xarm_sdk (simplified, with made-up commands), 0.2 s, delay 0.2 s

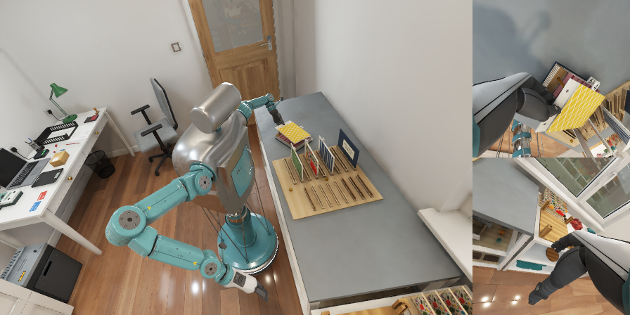R 323 -467 163, 0 0 -100, 100 0 0, 96, tips 15 -12 123, 21 106 124, 4 106 125. L 174 602 86, 66 -75 -6, 4 -4 100, 0, tips 18 -40 124, 21 -52 125, 7 -51 125. Base. Camera 549 -661 1076, -40 61 -68, 91 37 -20
right.set_servo_cartesian([322.5, -466.7, 162.9, 180.0, 0.0, 90.0])
right.set_gripper_position(850)
right.move_thumb(15.0, -12.0, 123.1)
right.move_index(21.2, 105.6, 124.3)
right.move_middle(4.0, 106.3, 125.3)
left.set_servo_cartesian([174.3, 602.1, 86.0, 93.2, 0.3, 41.7])
left.set_gripper_position(0)
left.move_thumb(17.7, -40.4, 123.9)
left.move_index(21.3, -52.2, 125.3)
left.move_middle(7.2, -50.7, 124.6)
base.move(0.0, 0.0, 0.0)

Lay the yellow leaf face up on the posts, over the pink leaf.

left.set_servo_cartesian([175.0, 602.5, 83.8, 95.5, -3.6, 42.8])
left.set_gripper_position(4)
left.move_thumb(21.2, -77.6, 101.4)
left.move_index(18.3, -26.0, 110.3)
left.move_middle(5.1, -39.4, 118.3)
base.move(0.1, -0.1, 0.0)
